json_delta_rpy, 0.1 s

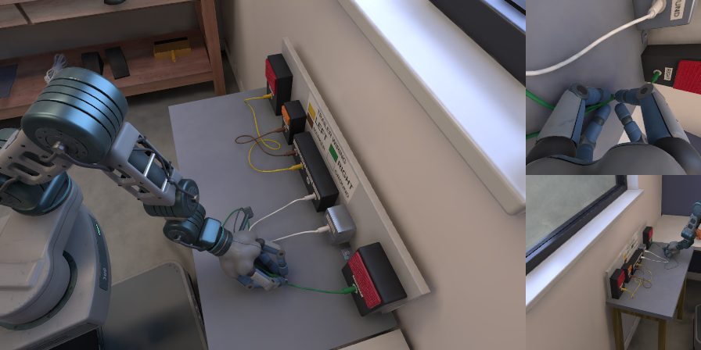R 521 -154 825, 57 -53 -63, -15 -82 55, 17, tips 0 -20 157, 17 0 156, 0 17 156, -19 0 157. Base. Camera 410 -312 1556, 23 49 -84, 91 -41 0

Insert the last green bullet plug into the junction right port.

{"arm": {"position": {"x": 0.0, "y": 0.1, "z": 1.1}, "grip": 0.10}}
